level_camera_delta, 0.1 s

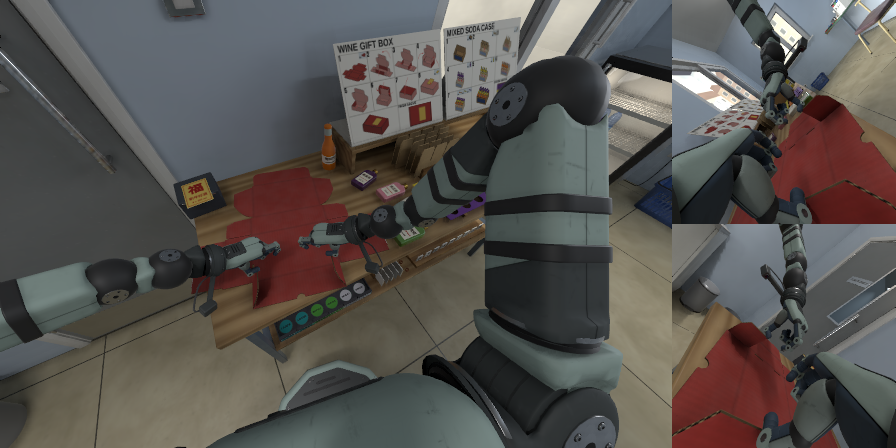R -50 489 296, -36 93 6, -93 -36 9, 29, tips 13 11 91, 13 67 91, 5 37 62, -9 34 55. L -166 490 268, 28 93 24, -76 37 -54, 29, tips 13 -11 91, 13 -68 91, 5 -37 63, -8 -33 55. Base. Camera 1370, 0 79 62, 100 0 0

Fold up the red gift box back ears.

R514500548502495495499t501500499i500500500m500500500r500500500 L464499534499505506499t500501500i500501500m500500501r500500500 B500500500
